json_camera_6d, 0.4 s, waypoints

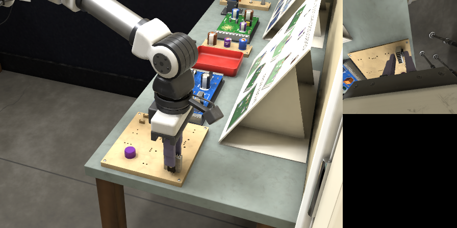R 3 83 853, 0 81 58, -35 54 -76, 24. Base. Camera 612, 1 -81 -58
{"arm": {"position": [0.003, 0.083, 0.853], "rotation": [0.937, 0.207, -0.283, -0.350, 0.542, -0.764], "gripper": 0.024}, "base": [0.000, 0.000, 0.000]}

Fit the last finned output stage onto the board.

{"arm": {"position": [0.003, 0.084, 0.854], "rotation": [0.937, 0.206, -0.283, -0.350, 0.542, -0.764], "gripper": 0.000}, "base": [0.000, 0.000, 0.000]}
